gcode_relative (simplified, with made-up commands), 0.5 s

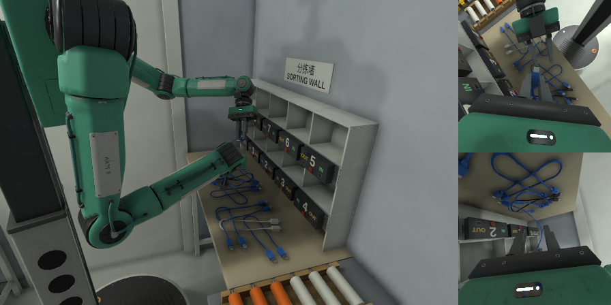R 492 -74 158, 50 65 -57, -79 61 0, 38. L 557 -46 254, -35 -40 -85, -47 85 -21, 15. Base. Camera 0 -775 605, 51 75 -42, 83 -56 1

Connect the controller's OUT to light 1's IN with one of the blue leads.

T1 G91 G1 X1.6 Y1.4 Z1.0
T2 G91 G1 X1.5 Y15.5 Z76.0 A-2.9 B14.3 C12.9 S0.0
